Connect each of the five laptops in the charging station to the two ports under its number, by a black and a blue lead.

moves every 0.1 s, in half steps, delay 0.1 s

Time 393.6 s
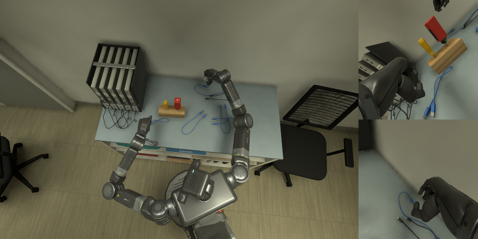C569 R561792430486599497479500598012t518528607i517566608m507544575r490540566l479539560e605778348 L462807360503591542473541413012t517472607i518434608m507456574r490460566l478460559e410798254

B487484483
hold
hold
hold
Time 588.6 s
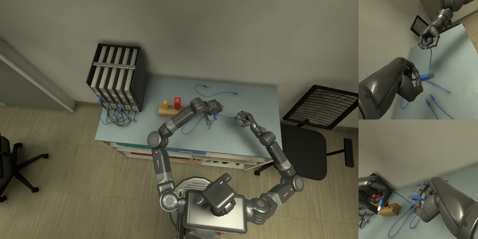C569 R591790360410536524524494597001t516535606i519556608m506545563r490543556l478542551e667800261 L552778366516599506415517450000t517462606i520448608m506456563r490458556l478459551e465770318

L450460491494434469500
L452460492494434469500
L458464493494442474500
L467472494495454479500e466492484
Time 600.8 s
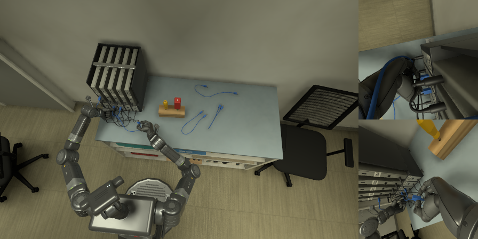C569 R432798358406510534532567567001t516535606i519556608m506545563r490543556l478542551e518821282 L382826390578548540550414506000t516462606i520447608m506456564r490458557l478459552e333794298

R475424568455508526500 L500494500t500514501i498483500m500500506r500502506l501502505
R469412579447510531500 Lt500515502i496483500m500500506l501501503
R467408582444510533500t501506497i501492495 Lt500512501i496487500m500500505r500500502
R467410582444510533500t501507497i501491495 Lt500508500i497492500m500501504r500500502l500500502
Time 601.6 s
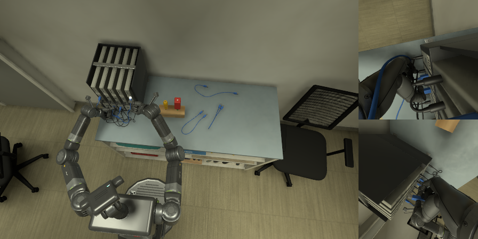C569 R421770385408500540506599513001t515535606i519556608m506545563r490543556l478542551e493787305 L382825391578548541550414505021t517479606i517429607m506457574r490460565l478461559e333794298

Ri503487492 Lm500500497l501499497
Rt501507497i500491495 L502498496t499504501i499496502m500500502r500500502l500500502
Rt501504498i500494496 Lt499510503r500500502l500500502
Lt499512503l500500502
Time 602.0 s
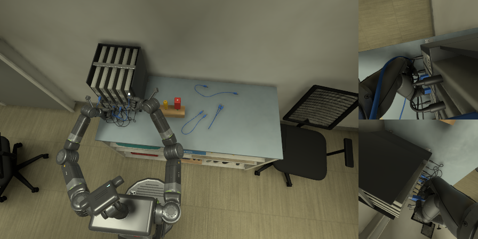C569 R420768387409500541503600508001t515535606i518556609m506545563r490543556l478542551e493785305 L382825390578548541550414505010t517471605i518435606m507457572r490460564l479460558e333794298

R501498498 Lr500500502l500500501
hold
Li500499500
Lt501499500l500501501
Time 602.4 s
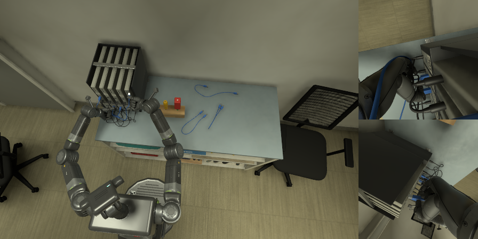C569 R420768387409500542504600508001t515535606i519556608m506545563r490543556l478542551e493785305 L382825390578548541550414505020t517479607i517430607m506457574r490460566l479461560e333794298

hold
Lt501498500
L504498497
Lt500498499
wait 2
L501496498i500499501
L496494495
L489488492
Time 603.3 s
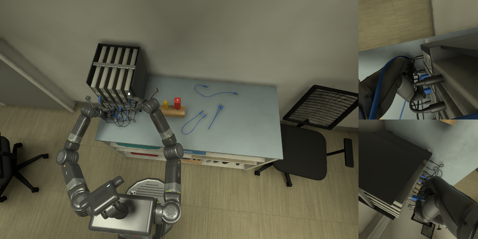C569 R420768387409500542504600508001t515535606i519556608m506545563r490543556l478542551e493785305 L381825390578548540550414505018t517476606i517429608m506457574r490460566l479461560e333794298

L472480480502502501500
L461470468503504504500i500500499
L459464442510516507500t499500500i500501499
L470462416518526514500e428484435
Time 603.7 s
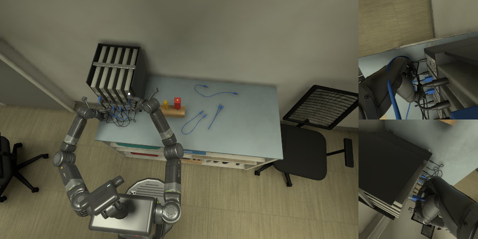C569 R420768387409500541504600508001t515535606i519556608m506545563r490543556l478542551e493785305 L374820382579549538553415499018t517476606i517430607m506457574r490460566l479461560e326792293

L489454401526534516500e424478425
L510438405528534515500
L537416443521520502500t501500500
L560396485513502489500
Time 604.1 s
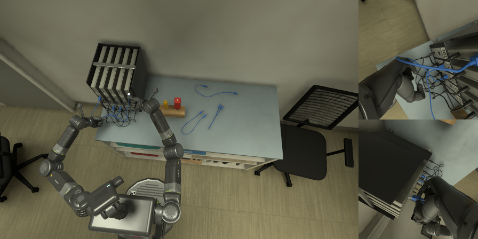C569 R420768387409500541504600508001t515535606i519556608m506545563r490543556l478542551e493785305 L377808368581548532556421476018t517476606i517430607m506457574r490460566l479461560e314788281

L576384515507490479500
L580382525504484475500
L579382526502482474500
L577382525502482474500
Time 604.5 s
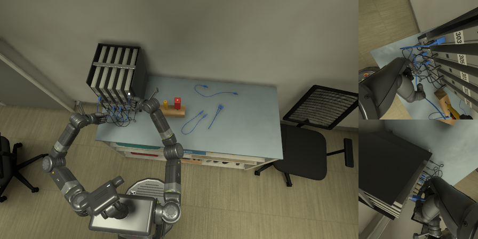C569 R420768387409500542504600508001t515535606i519556608m506545563r490543556l478542551e493785305 L392785373584534542546413480018t517476606i517430607m506457574r490460566l479461560e321785291

L577388525503484477500e557468560
L581398523502486479500e558466556
L587426519502488483500e559472550
L590454514502492488500
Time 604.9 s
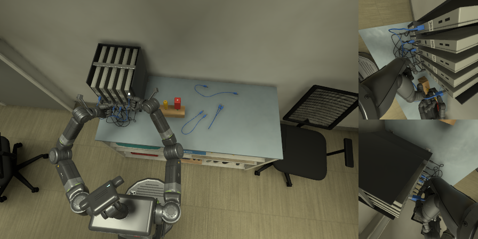C569 R420768387409500542504600508001t515535606i519556608m506545563r490543556l478542551e493785305 L405769377584524549536409482018t517476606i517430607m506457574r490460566l479461560e332779302

L582482508
L566496504
L538502500
hold
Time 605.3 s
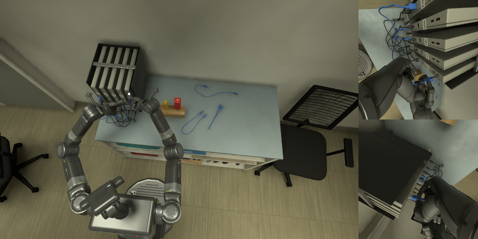C569 R420768387409500542504600508001t515535606i519556608m506545563r490543556l478542551e493785305 L418767379584521551534408482018t517476606i517430607m506457574r490460566l479461560e341778307

hold
L502498496
hold
hold
hold
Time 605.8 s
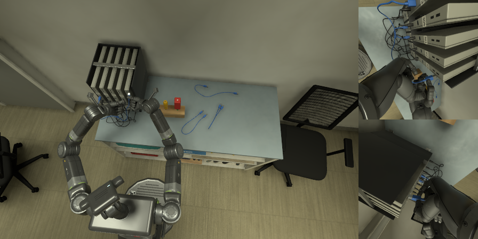C569 R420768387409500541504600508001t515535606i519556608m506545563r490543556l478542551e493785305 L418767379584521551534408482018t517476606i517430607m506457574r490460566l479461560e341778307

L502500496
hold
hold
hold
L520504509503500499500
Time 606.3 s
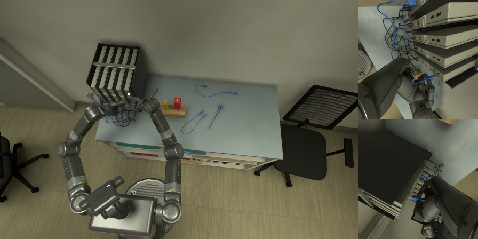C569 R420768387409500542504600508001t515535606i519556608m506545563r490543556l478542551e493785305 L418767379584521551534408482018t517476606i517430607m506457574r490460566l479461560e341779307

L538508518504500497500
L546510520504502497500
L534506516
L520502509
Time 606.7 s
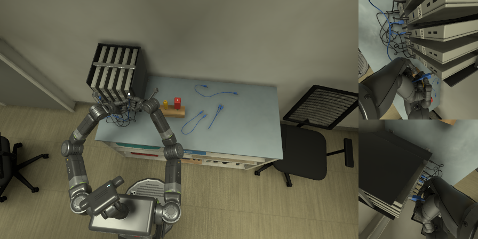C569 R421768387409500542504600508001t515535606i519556608m506545563r490543556l478542551e493785305 L425770383584519550533408480018t517476606i517430607m506457574r490460566l479461560e346780309

Rt503506498i501493497 L512500504
Ri501493496 L508498502
Rt502508497i501492496 Lt500501501
Rt502509496i502490495
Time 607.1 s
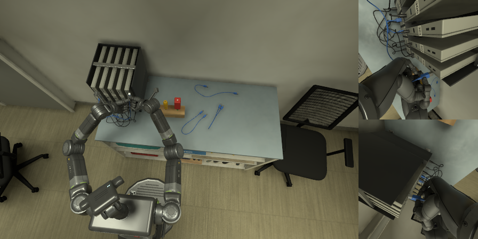C569 R421768387409500541503600508001t517535606i518556608m506545563r490543556l478542551e493785305 L426769383584518550532408480018t517476606i517430607m506457574r490460566l479461560e347780310

Rt501511495i502489494
Rt502512494i503488493
Rt502513493i503487491
hold
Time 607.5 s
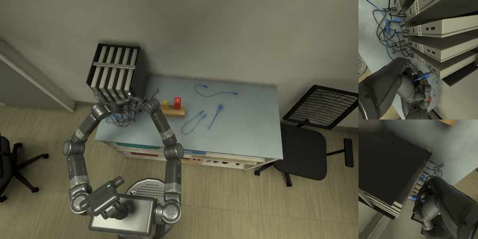C569 R421768387409500541503600508001t518535606i518556609m506545563r490543556l478542551e493785305 L426769383584518550532408480018t517477606i517430607m506457574r490460566l479461560e347780310

Ri503487492
Lt500495500i500505500
hold
hold
Lt501497500i501505500
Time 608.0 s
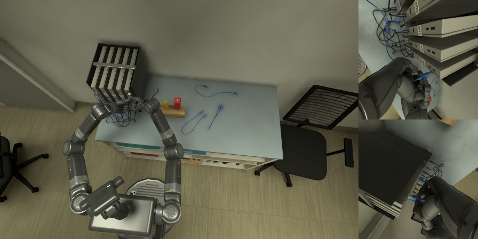C569 R421768387409500541503600508001t518535606i518556609m506545563r490543556l478542551e493785305 L426769383584518550532408479013t516474607i517435608m506457574r490460566l479461560e347780310

hold
Lt501497499i501505500
Lt501496499i500505500
Li500505500
